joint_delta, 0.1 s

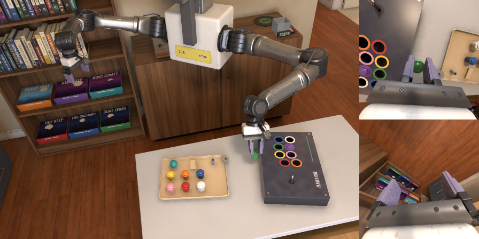R joints 115 56 -102 93 105 -97 122, 534 -360 1090, 1 2 -100, 100 7 2, 94. L joints 110 76 -116 108 -111 71 66, 512 493 944, 37 21 -90, 51 -86 0, 23. Torso joints 336. Base. Camera 1331 727 1860, -62 -43 -66, -49 86 -10

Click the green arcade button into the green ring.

L514590515554483537482489 B500500500
